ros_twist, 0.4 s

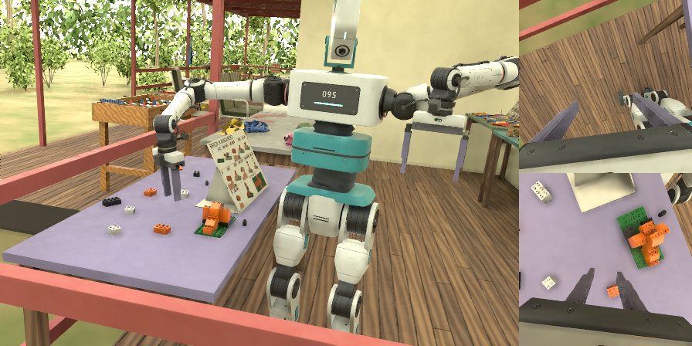R 386 -462 110, -13 5 -99, 37 93 0, 52. L 329 362 326, 0 0 -100, 0 -100 0, 128. Base. Camera 1623 412 618, -88 -39 -26, -42 91 7

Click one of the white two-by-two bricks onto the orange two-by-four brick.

right_twist: {linear: {x: 0.018, y: -0.254, z: -0.049}, angular: {x: -0.11, y: -0.16, z: -1.08}}
right_gripper: {position: 0.052}
left_twist: {linear: {x: 0.000, y: 0.000, z: 0.000}, angular: {x: 0.00, y: 0.00, z: 0.00}}
left_gripper: {position: 0.128}
cmd_vel: {linear: {x: 0.000, y: 0.000}, angular: {z: 0.000}}
